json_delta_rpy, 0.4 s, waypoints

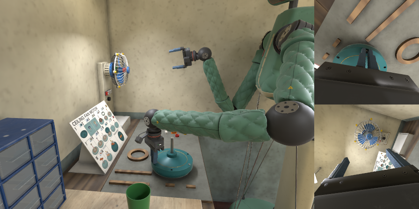R 701 1 1346, 98 11 -17, -10 -42 -90, 110. L 659 519 904, 0 0 -100, 71 -70 0, 8. Base. Camera 401 1270 1403, 30 -92 -27, -95 -31 0

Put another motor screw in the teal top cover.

{"right": {"position": {"x": -0.2, "y": 0.3, "z": 0.3}}, "left": {"position": {"x": -0.6, "y": -0.6, "z": -2.9}, "rotation": {"roll": -0.1, "pitch": 0.0, "yaw": -45.8}, "grip": 0.00}, "base": {"forward": 0.0, "left": -0.1, "turn_left": 0.0}}
